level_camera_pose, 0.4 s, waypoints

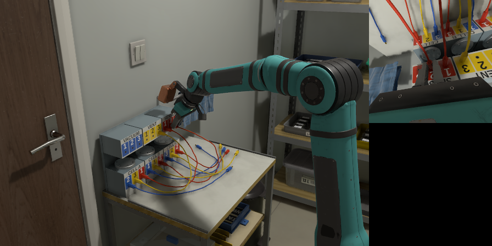R -50 578 1365, -45 84 31, -57 0 -82, 12. Base. Camera 769, -1 39 92, 100 2 0
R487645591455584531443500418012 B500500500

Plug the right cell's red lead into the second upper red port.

R485645593453582534442500418000
